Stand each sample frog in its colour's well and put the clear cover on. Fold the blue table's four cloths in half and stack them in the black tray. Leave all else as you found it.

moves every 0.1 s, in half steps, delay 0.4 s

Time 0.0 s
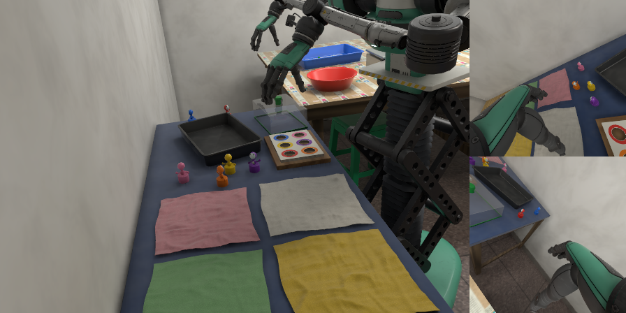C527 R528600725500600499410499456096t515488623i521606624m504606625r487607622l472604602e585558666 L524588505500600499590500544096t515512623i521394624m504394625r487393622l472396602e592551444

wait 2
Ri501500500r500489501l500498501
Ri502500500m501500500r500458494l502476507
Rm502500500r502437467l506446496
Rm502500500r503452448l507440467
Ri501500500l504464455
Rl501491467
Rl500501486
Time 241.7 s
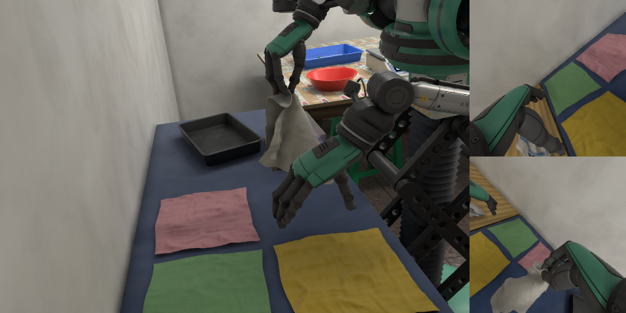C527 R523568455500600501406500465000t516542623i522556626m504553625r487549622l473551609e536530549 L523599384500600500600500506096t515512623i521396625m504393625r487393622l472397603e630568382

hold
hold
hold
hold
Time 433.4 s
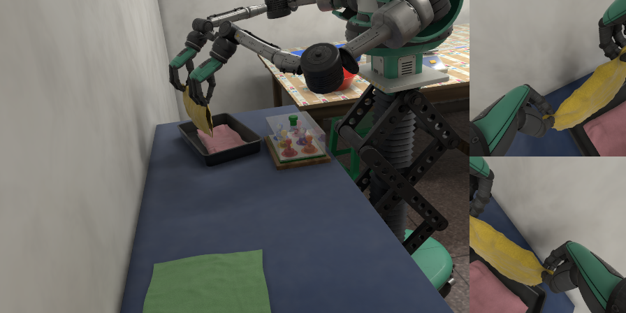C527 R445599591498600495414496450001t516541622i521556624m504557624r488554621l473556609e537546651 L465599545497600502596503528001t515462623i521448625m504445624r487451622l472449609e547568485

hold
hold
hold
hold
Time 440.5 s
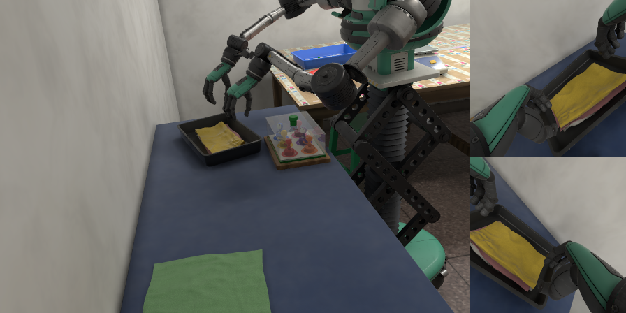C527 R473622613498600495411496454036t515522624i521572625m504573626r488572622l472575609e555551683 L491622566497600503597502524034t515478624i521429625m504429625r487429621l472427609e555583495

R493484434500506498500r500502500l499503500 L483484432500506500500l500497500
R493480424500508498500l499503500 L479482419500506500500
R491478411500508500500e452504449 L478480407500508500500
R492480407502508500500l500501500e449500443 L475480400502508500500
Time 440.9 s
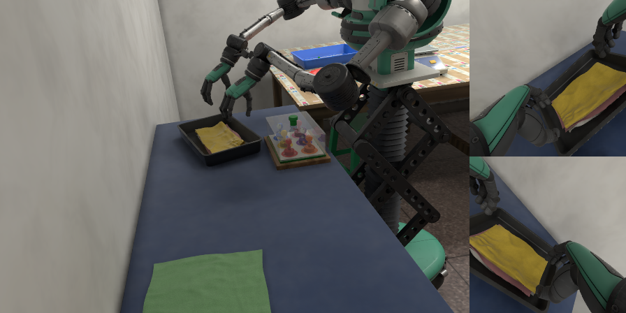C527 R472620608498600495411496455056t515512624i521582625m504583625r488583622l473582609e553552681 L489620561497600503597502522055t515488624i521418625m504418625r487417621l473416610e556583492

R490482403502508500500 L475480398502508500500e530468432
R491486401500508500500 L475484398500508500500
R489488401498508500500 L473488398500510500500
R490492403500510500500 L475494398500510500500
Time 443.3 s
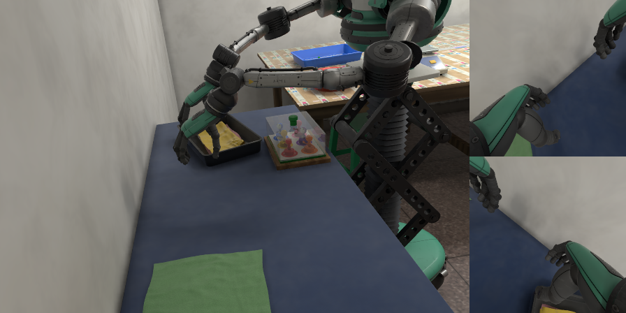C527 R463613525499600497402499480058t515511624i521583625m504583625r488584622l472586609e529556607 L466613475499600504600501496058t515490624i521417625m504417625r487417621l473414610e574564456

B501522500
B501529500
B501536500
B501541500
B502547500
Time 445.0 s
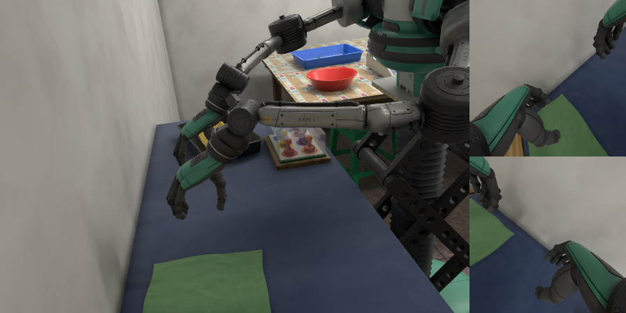C527 R468613462499600497402498480058t515511624i521583625m504583625r488584622l472586609e533556545 L472613412499600504600501496058t515490624i521417625m504417625r487417621l473414610e579564394

B501543501
B501537501
B501530500
B501524500
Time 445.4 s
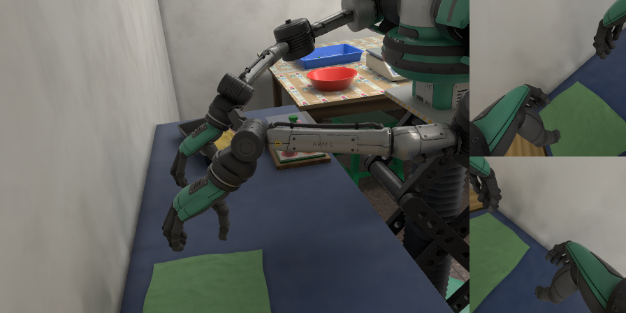C527 R470613439499600497402498479058t515511624i521583625m504583625r488584622l472586609e535556522 L474613389499600504600501496058t515490624i521417625m504417625r487417621l473414610e581564371

B501516500
B500509500
hold
hold
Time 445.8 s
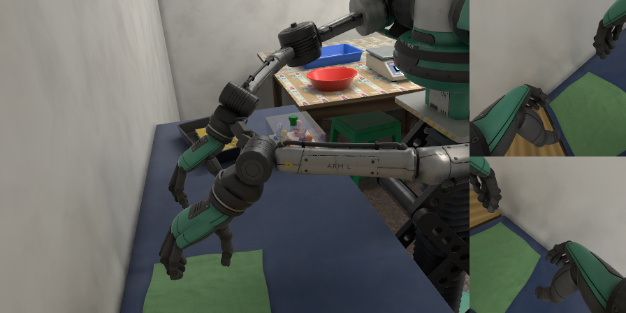C527 R471613423499600497402499479058t515511624i521583625m504583625r488584622l472586609e536556506 L475613373499600504600501496058t515490624i521417625m504417625r487417621l473414610e583564355

hold
hold
hold
hold
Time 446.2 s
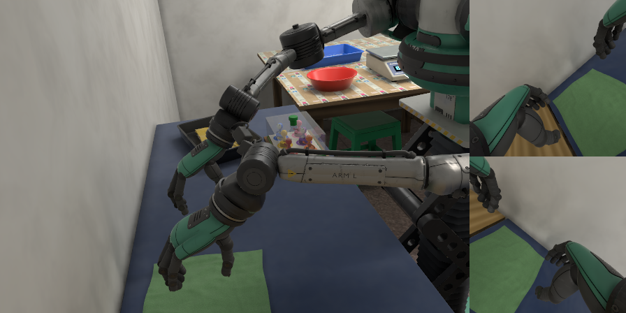C527 R471613419499600497402499479058t515511624i521583625m504583625r488584622l472586609e537556502 L475613368499600504600501496058t515490624i521417625m504417625r487417621l473414610e583564351

hold
hold
hold
R500506500e504522499 L500506500e499514504
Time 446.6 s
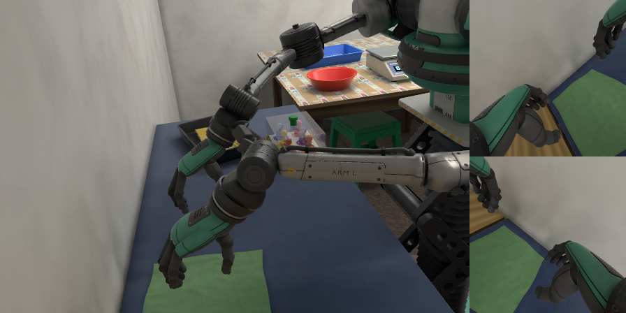C527 R471613419499600497402498479058t515511624i521583625m504583625r488584622l472586609e537556502 L475613369499600504600501496058t515490624i521417625m504417625r487417621l473414610e583564351

R500522500e509562497 L500522500e499542508
R502544500e513598496 L500544500e500570510
R500558502500500498500e515610493 L500556500500500498500e500584510
R498558502e516608489 L500556500e498582510
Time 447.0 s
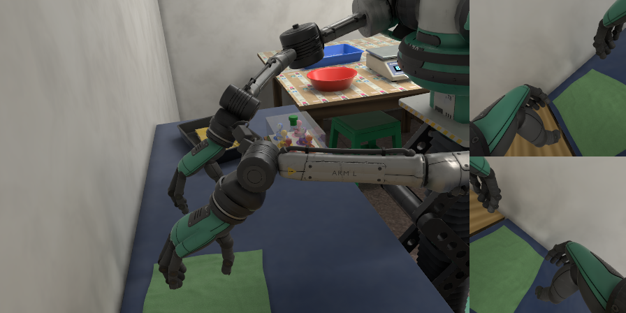C527 R471613419499600497402498479058t515511624i521583625m504583625r488584622l472586609e537556502 L475613369499600504600501496058t515490624i521417625m504417625r487417621l473414610e583564351

R500552502e517600487 L500550500e499578508
R502538500e515592486 L500536500e499572506
R500516500502500502500e515576484 L500514500500500502500e499558506
R500502502e513544486 Le499532504
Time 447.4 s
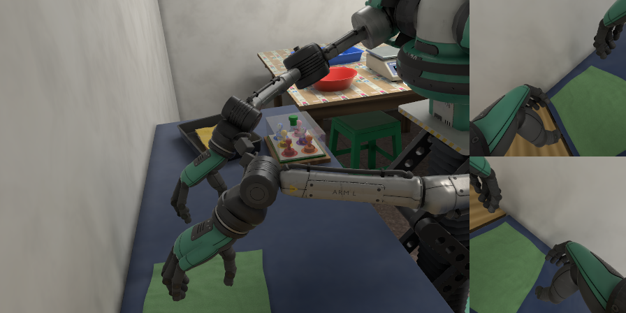C527 R472620419500600496402499479058t515511624i521583625m504583625r488584622l472586609e539572501 L475620369499600504600501496058t515490624i521417625m504417625r487417621l473414610e583575353

hold
L502496500
hold
hold
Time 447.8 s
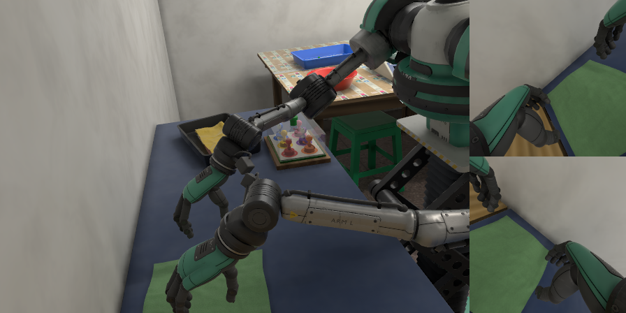C527 R471629419500600496402499479058t515511624i521583625m504583625r488584622l472586609e542591498 L475629369499600504600501496058t515490624i521417625m504417625r487417621l473414610e583590354

R498508500 L498508502
R498514500e497496506 L498516502
R496524499e494492509 L495528503
R494532501498502502500e490492508 L495536503
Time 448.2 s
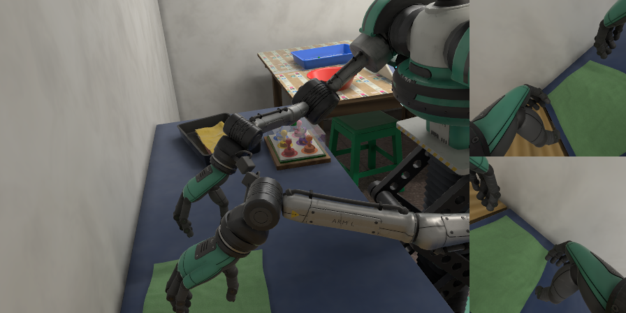C527 R471628420499600497402499479058t515511624i521583625m504583625r488584622l472586609e543592497 L476627369499600504600502496058t515490624i521417625m504417625r487417621l473414610e583591354

R491544503e493494507 L493546505
R491550503e495494503 L491550505
R492550501e496492499 L491550505
R494548499e496492497 L493548503500498500500
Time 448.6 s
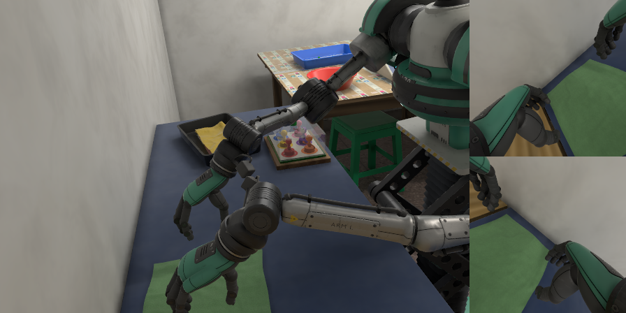C527 R471630419499600497402499479058t515511624i521583625m504583625r488584622l472586609e543592498 L475630369499600504600501496058t515490624i521417625m504417625r487417621l473414610e583592355

R496542499e496492497 L498544502
R498536500e496492497 L498538502
R500528500e498494498 L500530500
R502522500e501496496 L500526502
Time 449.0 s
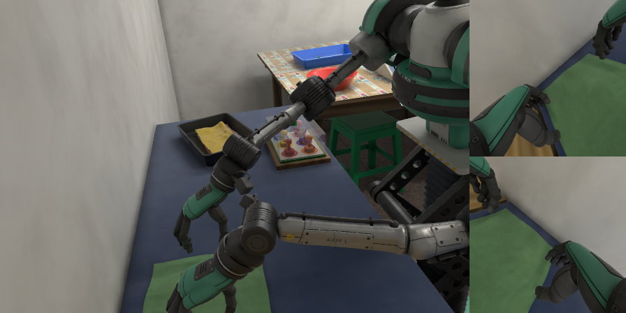C527 R469640420499600496402498480058t515511624i521583625m504583625r488584622l472586609e542590499 L473640370499600504600501496058t515490624i521417625m504417625r487417621l473414610e581594358

R500516500e500494498 L500516500
R500510500e498494498 L500510500
R500506500e498496500
hold
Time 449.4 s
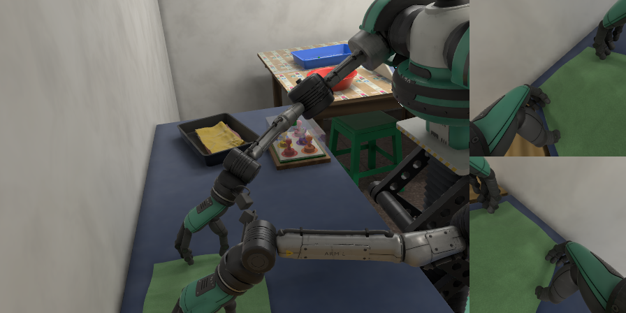C527 R468648420499600496402498480058t515511624i521583625m504583625r488584622l472586609e541589498 L473648370499600504600501497058t515490624i521417625m504417625r487417621l473414610e581597360

hold
hold
hold
L500500500
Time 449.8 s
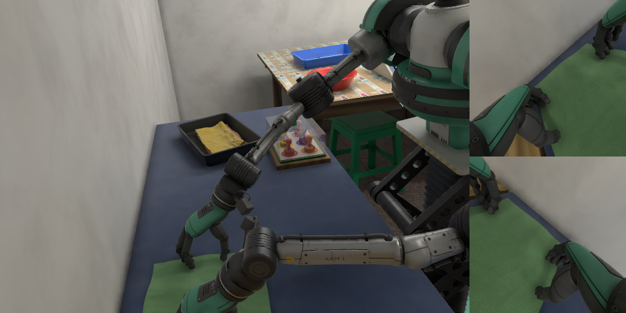C527 R468650420499600496402498480058t515511624i521583625m504583625r488584622l472586609e541588497 L473651370499600504600501497058t515490624i521417625m504417625r487417621l473414610e581598360

R500502500 L500502500
R500506500 L500506500
R502508500t500500501 L500508502
L500508502
L500506500
R500510502 L500508500
hold
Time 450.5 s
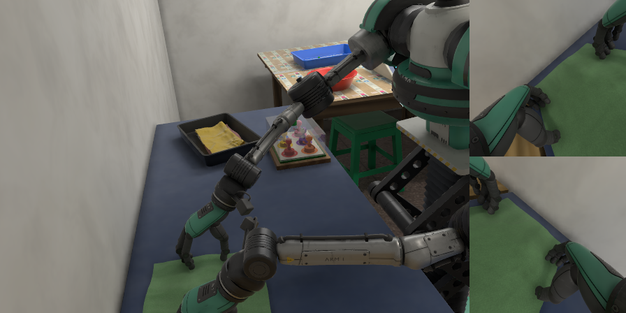C527 R468650419499600496402498480058t515510624i521583625m504583625r488584622l472586609e541588497 L473651370499600504600501497058t515490624i521417625m504417625r487417621l473414610e581598361

R500508502
Rt501498500 Lt501499501
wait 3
Lt501499500
hold
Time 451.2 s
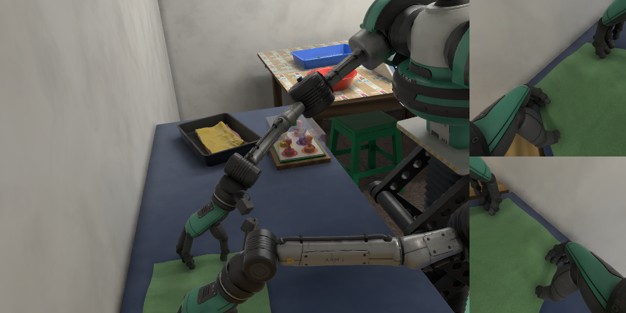C527 R469650420499600496402499480057t515511625i521583625m504583625r488584622l472586609e541588497 L473651370499600504600501497058t515490624i521417625m504417625r487417621l473414610e581598361

Rt500497500
hold
R500508500500500500500 L500510500500500500500
L500508500
hold
Lt501498499
hold
R500510502t501497500
Lm499499501
R500508502
Rt501497500 Lt501498501
L500508500
hold
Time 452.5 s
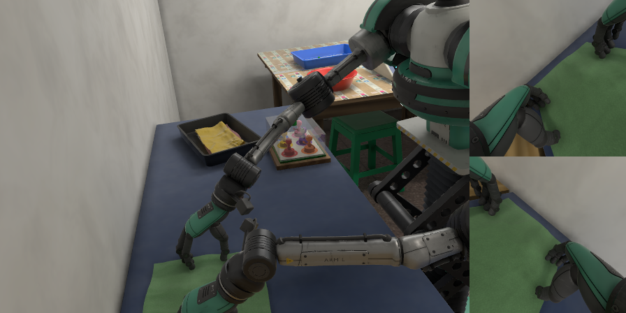C527 R468650419499600496402499480058t515511624i521583625m504583625r488584622l472586609e541588496 L473652370499600504600501497058t515490624i521417625m504417625r487417621l473414610e580598361

hold
Lt501497500
R500510500500500498500t501496500
L500508500
Rm500500501
L500508500
hold
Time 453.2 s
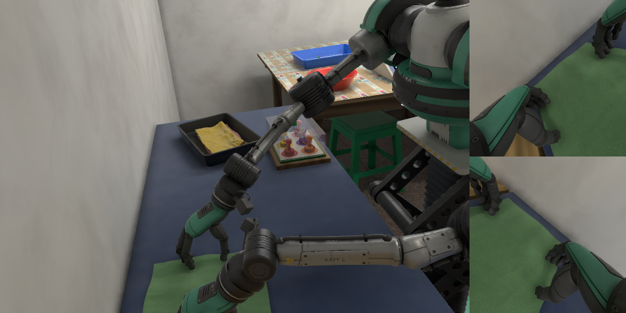C527 R468650420499600496402499480058t515511624i521583625m504583625r488584622l472586609e541588496 L473651370499600504600501496058t515490624i521417625m504417625r487417621l473414610e580598361

Rt500498500m499500501
Lm500498500
hold
Rt500499500m500501501
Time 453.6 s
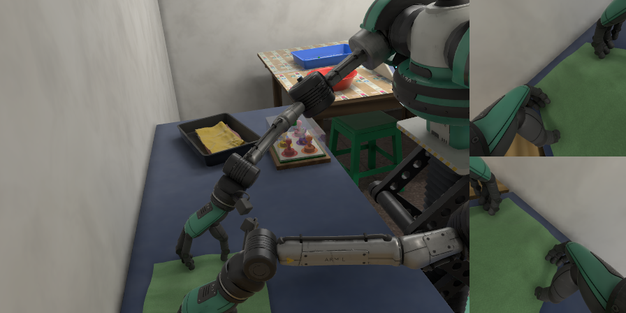C527 R468650419500600496402499480059t515509624i521583625m504583625r488584622l472586609e541587496 L473651370499600503600501496058t515490624i521417625m504417625r487417621l473414610e581598361

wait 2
R500508502t500505500i500495500m500495500r500495500l500495500 L498508500t501494500i500505500m500505500r500505500l500504500
R498508502t500511500 L496508499t500495500m500510500l500509500
R494508501i500495500r500495500l500495500 L494506499t500499500i500505500r500505500l500509499
R494508501t500505500i500495500m501500500r500495500l500495500 L492506499i500505500m500505500r500505500l500502499
R494508501t500501500i500499500m500499500r500495500 L492508499t500499500i500501500m500500499r500506500l500502500
R492508501t500506500i500498500m500498500l500497500 L494508499t500493500i500502500m500501500r500505500l500503500
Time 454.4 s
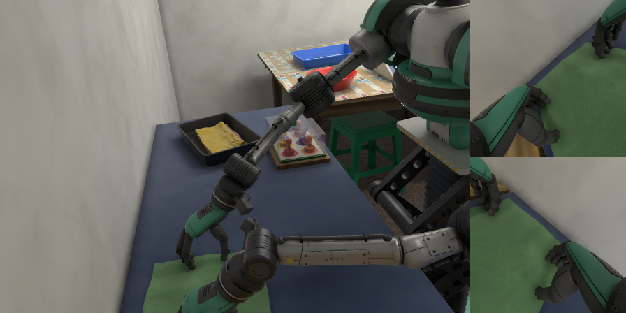C527 R468650419499600496402499479056t515510624i521580625m504583625r488581622l473583609e541587496 L473651370499600504600501496056t515489624i521420625m504418625r487419621l473417610e580598361

R490506500t501511499i500496499m500497500r500498500l500498500 L494506499t500487499i500504499m500501500
R490506500 L492506499t500486499m500502500
Rt501512498i500496499m500497500r500498500l500498500 L492508499t501487499i500504500m500503500r500502500l500502500
Rt500511499i500496500m500497500r500497500l500497500 Lt501489499i500504500m500503500r500503500l500503500
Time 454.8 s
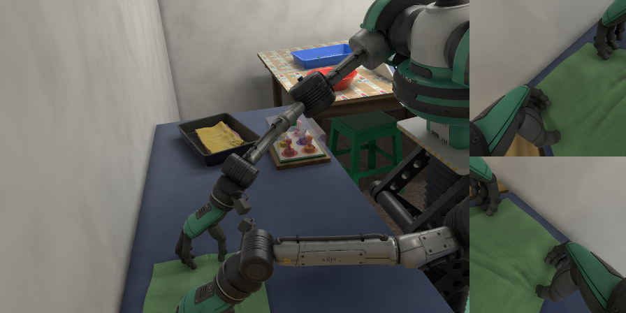C527 R468650419500600496402499480051t515513625i521576625m504580625r488575622l473577609e541587495 L471651370499600504600501497053t515492624i521424626m504424625r487426621l473424609e579598362

R496506501r500497500l500497500 Lt500489499m500503500r500503500
Rt500505499i500497500m500497500r500496500l500496500 Lt500489499i500503500m500503500r500503500l500503500
Rt500504499i500497500m500496500r500496500l500496500 L498506500t500490499i500503500m500504500r500503500l500503500
Rt500502500i500499500m500497500 Lt500494500r500503500l500503500
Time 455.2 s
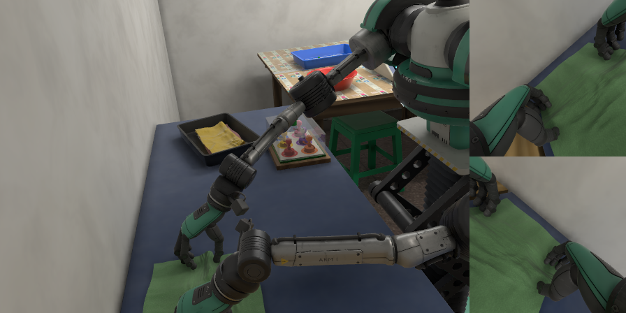C527 R466650419500600496402499479037t516522624i521571624m504576625r488573622l473575609e541586494 L471652370500600504600500497042t515485624i521429625m504427625r487429621l473427609e578597362

Rt500498501r500498500l500498500 Lt500497500m500504500r500503500l500503500
Rm500498501r500498500l500498500 Lm500504500r500504500l500503500
Rt499497501 Ll500503500
R500506502500502500500t500501500i500499500m500497500 L500508500t500496500i500502500m500504500
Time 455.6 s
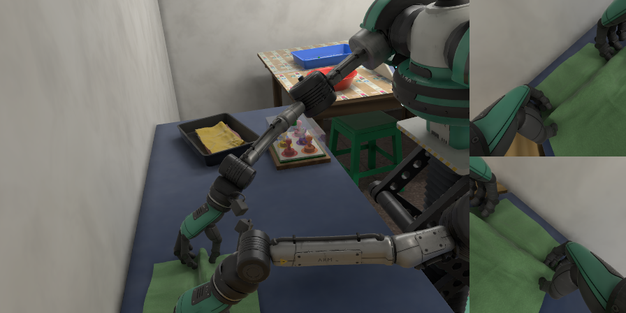C527 R466650419500600496402499479028t516528623i521567625m504574624r488568622l473570609e541586493 L470652370499600504600501497029t515475624i521433625m504429625r487433621l473431609e578597362

R498506502t500506499i500496500m500496500r500499500l500499500 L498508500t500493498i500504499m500505499r500501500l500502500
R496506501500500502500 L496506499500500500500t500492498i500504499m500505499r500501500
R494506501t500506499i500497500m500495500r500499500l500498500 L494506499t500493498i500503499m500505499r500502500l500502500
R494506501500500502500t500504499i500497499m499495499r500498500l500498500 L496506499t500496500i500502500
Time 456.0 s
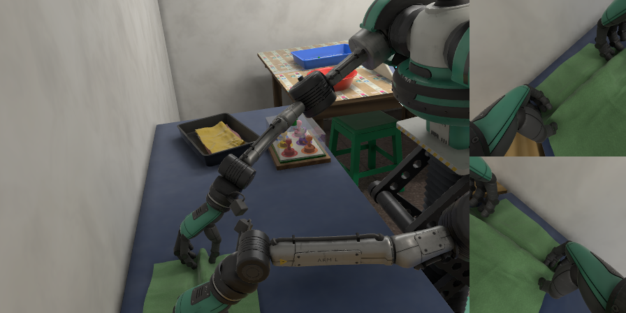C527 R466650419500600496402499479029t516526624i521567625m505574625r488566622l473568609e541586493 L470651370499600504600501497028t515475624i521434625m504430625r487437621l472435609e578597362

R494506501t500505499r500497500l500498500 L496506499500500500500m500503500
R494504501500502502500i500498500m500497500l500498500 L496506499t500498500i500502500m500503500r500501500l500501500
Lt500497500i500502500m500504500r500502500l500502500
Rt500505499i500498500m500498500r500499500l500498500 L498506498500500500500i500502500r500503500l500502500
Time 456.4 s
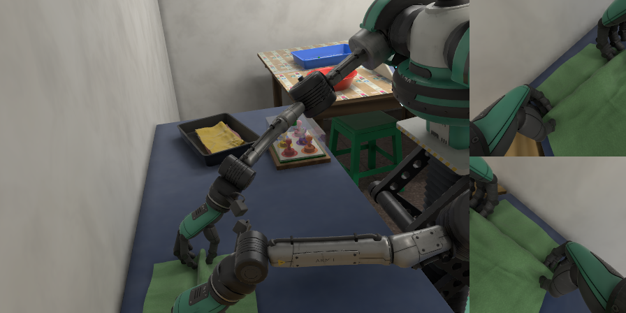C527 R465650419498600496402497479021t516531623i521563625m505570625r488565622l473566609e541586493 L469652370498600504600502496016t515468622i521438624m504435624r487439621l472437609e577597363

Rt500505499i500498500m500498500r500498500 Li500502500m500503500l500502500
Rl500498500 L502506498t500499500r500502500l500502500
R498504502t500505499i500498500m500498500 Lt500501500r500502500l500502500
Rr500499500l500498500 Lt500502501i500499501l500502500
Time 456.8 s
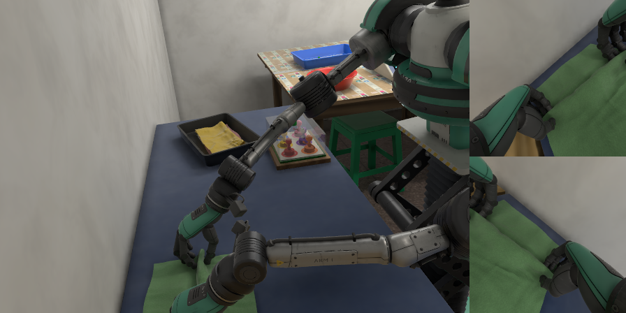C527 R464650419497600495402496480017t516532623i521561624m504566624r488562622l473564609e541586493 L468652370498600504600502496012t516466623i521441624m504437624r487441621l472439609e577597364

Rr500498500 Lt500503501m500502500
Rt500499500 Lr500501500
Rt500501500i500499500m500499500l499499500 L502506498t500499500i500502500m500503500l500501500
R496504501t500502500m500498500 L498506498t500495499i500504499m500504500r500501500
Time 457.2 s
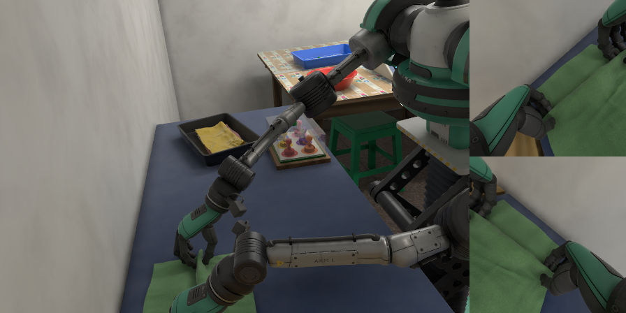C527 R464651419497600495402496480011t516536622i521558624m504565624r488560622l473562609e541586493 L468652370497600504600503496010t516466623i521442624m504438625r487444621l472441609e577597364

R494504501 L496506497i500504499r500501500l500501500
R492506501t500503499i500498499m500498500r500499500l500499500 L496506497t500495498i500504499m500504499r500502500l500502500
R492506501t500505499 L496506497t500496499
R492504501m500499500r500499500l500499500 L494506497m500503499
R492504501 L494506497500500500500r500501500
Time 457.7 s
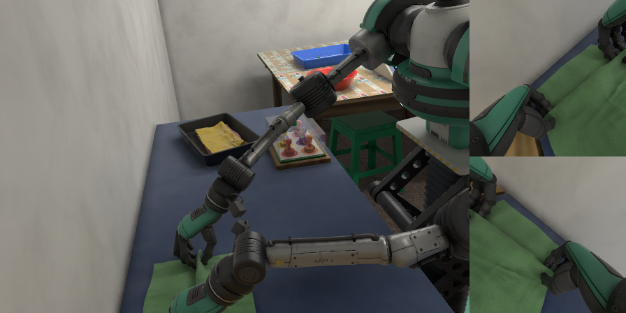C527 R464651419497600495402496480009t516537622i521557624m504564624r488558622l472560609e541586492 L468652370497600504600503496008t516465623i521443625m505440625r487445621l472443609e577597364

Rr500499500l500499500 Li500502499m500502500r500501500l501501500
Ri500499500 Lt500496499i500502500r500501500
Rr500499500l500499500 L498504500r500501500
Rm500500501 Lm500501500l500501500
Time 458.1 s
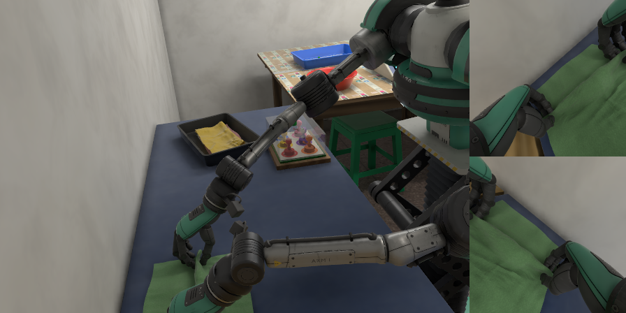C527 R463650419497600495402496480006t516537623i521555623m504561624r488557622l472559609e542585490 L467652370497600504600503496002t516461622i521446624m505443624r487447621l472445609e575597365

R498504502t500503499r500499500l500499500 Lt499495499i499502499r500501500
Ri500499500 Lm500501500l500501500
Lr500501500
Rr500499500 Li500503499m500501500l500501500
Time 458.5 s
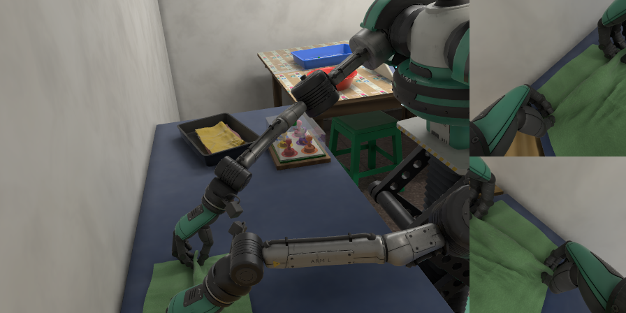C527 R462651419497600495402496480003t516539622i521555623m504560624r488556622l472558609e542585490 L466652370497600504600503496001t516462623i521447624m505445624r487448621l473446609e575597365

Ri500498500 Lr500501500
Rm500500501l500499500
Lt500495498m500502500
Rt500504499
R498502502r500499500 L500502500
R500500500 L500500500
R500496500i500498499m499500500l500499500e493490505 L500498500
R500492502e490488508 L500492500
R500486502m500499500e490488508 L500488500
R502484500e492490511 L500482500
R502480500e490490510 L502480500t500495499
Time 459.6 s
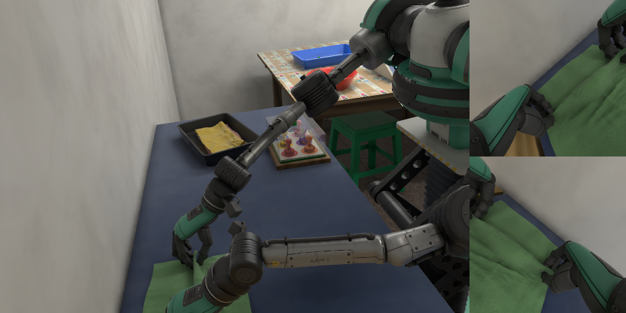C527 R462650419497600495402496480002t516540622i521555624m505559624r488554622l472556609e542585490 L466652370497600504600503496000t516461623i521447624m505446625r487450621l472447609e575597365

R500474500i499497500e490490512 L502476500
R500470500e489490514 L502472498l500501500
R502464498r500499500e487484516 L502464500i500504499r500501500
R504460501t501504499i500497499m500499500l500499500e484476520 L504460501
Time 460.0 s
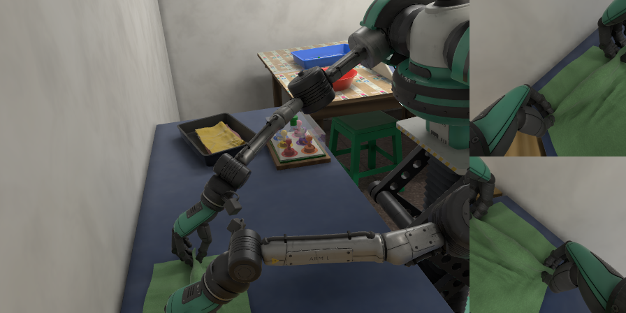C527 R462648419497600495402496480001t516541622i521555624m504558624r488554622l473556609e540582492 L466650370497600504600503496000t516461623i521447624m505447624r487450621l472447609e575596364

R506454501e484474520 L506454501
R506452501i500496499r500499500 L506452499t500495499i500505499m500501500
R506448499 L506448501l500501500
R506446499t501505499r500499500l500499500 L508446501t500494498r500501500
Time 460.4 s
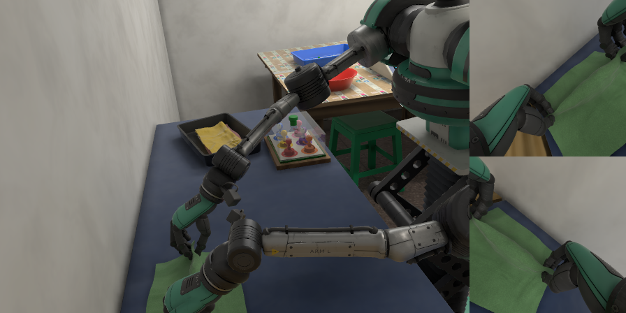C527 R462643419497600496402496480001t515540622i520554625m504558624r488554622l473556609e538580494 L467644369497600504600503496000t516460623i521446625m505447624r487450621l472448609e576595362

R510442502m500499500 L510444502i499505498m500502499r500502500l500502500
R512442502r500499500 L512444502t500493498
R514446502i500495498l500499500 L514446502
R514448500t501506498r500499500 L514450500
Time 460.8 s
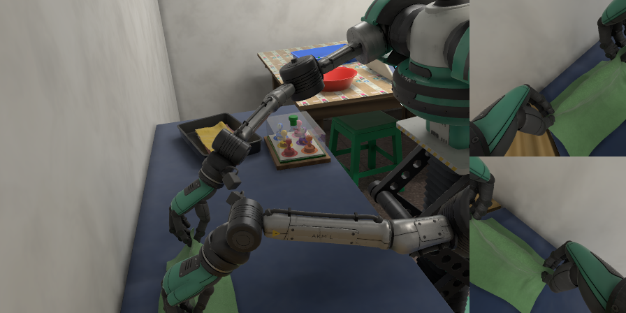C527 R463634419497600496402496480000t515540622i521554625m504557624r488553622l473555609e535576498 L468635370497600504600503496000t516461623i521447625m505447625r487451621l472449609e577593360

R512456500e492478513 L512456500i500506498
R510462502 L510462502
R508470501500500500500 L508470501
R506478501 L506478501
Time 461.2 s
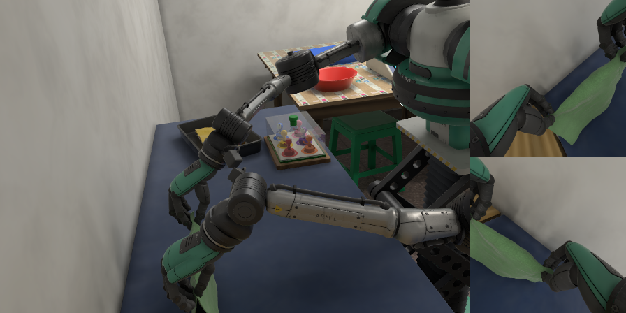C527 R465623419497600496402496480000t515541623i521554625m504557625r488552622l473554609e533572502 L470624370497600504600503497000t516460623i521446625m505448624r487452621l472451609e578590357

R502488500
L502496500
hold
hold
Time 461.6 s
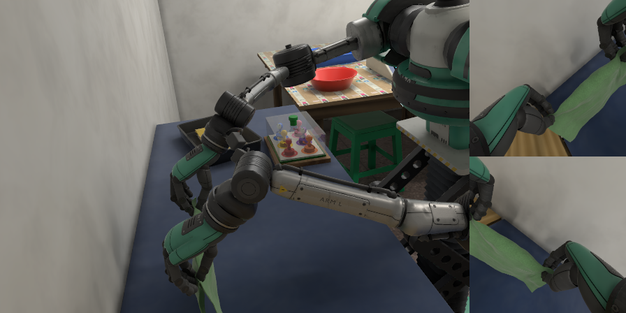C527 R468615419497600496402496480000t516541623i521554625m504557625r488551622l473553609e532569504 L472616370497600504600503497000t516460624i521447625m505448624r487453621l472451609e578588355

hold
hold
hold
hold
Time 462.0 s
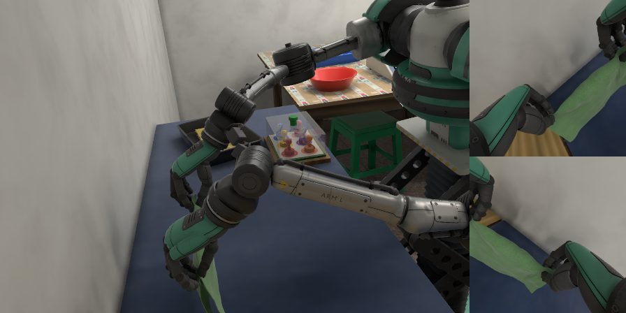C527 R468614419497600496402496480000t516541623i521554625m504557625r488551622l473553609e532568504 L472615370497600504600503497000t516460624i521447625m505448624r487453621l472451609e578588355

hold
hold
hold
hold
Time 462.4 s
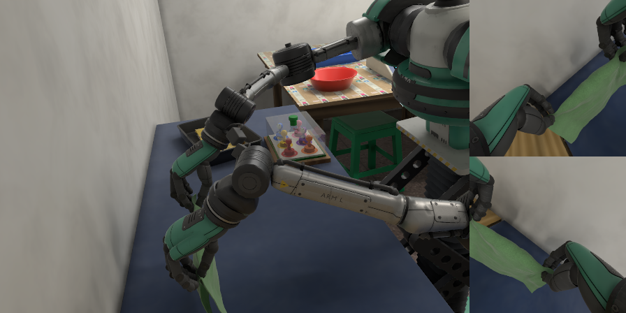C527 R468614419497600496402496480000t516541623i521554625m504557625r488551622l473553609e532568504 L472615370497600504600503497000t516460624i521447625m505448624r487453621l472451609e578588355

hold
hold
hold
hold
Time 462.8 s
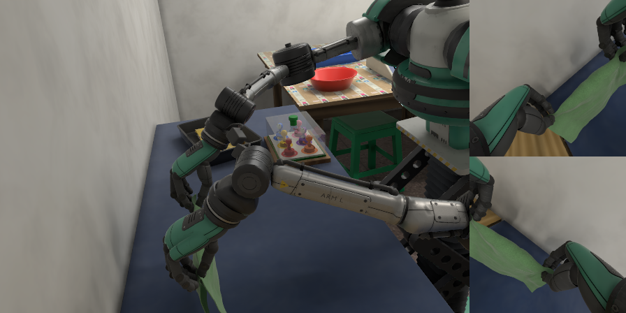C527 R468614419497600496402496480000t516541623i521554625m504557625r488551622l473553609e532568504 L472615370497600504600503497000t516460624i521447625m505448624r487453621l472451609e578588355

R501500504 L501498504
R503500509 L502498511
R504500515500498500500 L505500519500498500500
R505498519 L508500526
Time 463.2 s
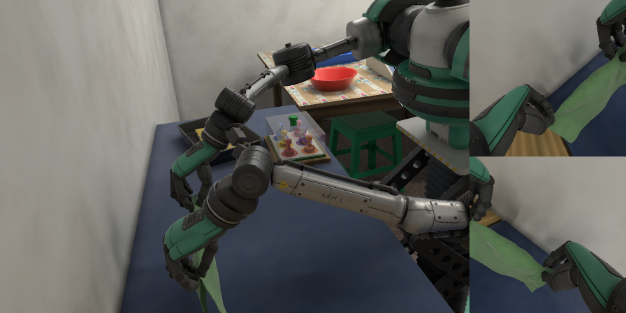C527 R468614419497600496402496480000t516541623i521554625m504557625r488551622l473553609e532568504 L472615370497600504600503497000t516460624i521447625m505448624r487453621l472451609e578588355

R505498527500496500500 L511500532500498500500
R508498534 L514498539500496500500
R509498540500496500500 L517498545
R510498546500496500500 L518498550500496500500
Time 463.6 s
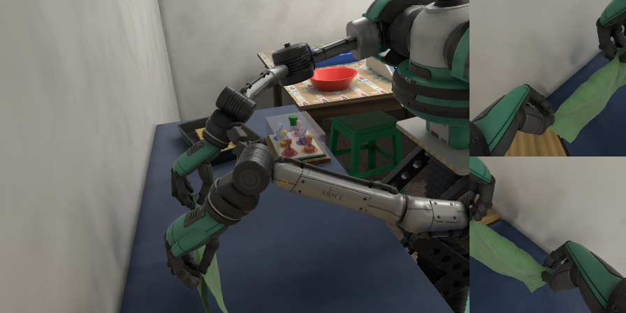C527 R468614421497600496402496479000t516541623i521554625m504557625r488551622l473553609e531568506 L473615372497600504600503497000t516460624i521447625m505448624r487453621l472451609e578588355

R511500557500494500500 L519500556500496498500
R511500563500494500500e502500571 L522500563500494498500
R512500569500494500500e505498576 L524498571500494500500
R514498573500494500500e509498579 L526498575500494500500
